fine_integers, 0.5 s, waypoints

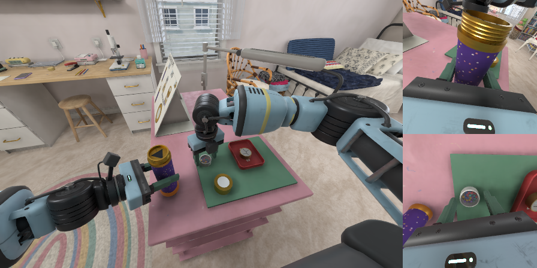R 537 -117 33, 0 -1 -100, 23 -97 1, 63. L 482 10 92, 33 -91 -25, -94 -33 -2, 54. Base. Head -15 42. Camera 242 -22 435, 72 -19 -67, -26 -97 0
53702,-11727,3322,31124,3687,-26,6251,48160,1001,9176,16629,-11924,13079,5438,0,0,0,-2623,7341

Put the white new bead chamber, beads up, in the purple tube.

53710,-11690,3167,31182,3691,25,1999,48166,1020,9154,16624,-11922,13095,4488,1,-9,3,-2617,7335
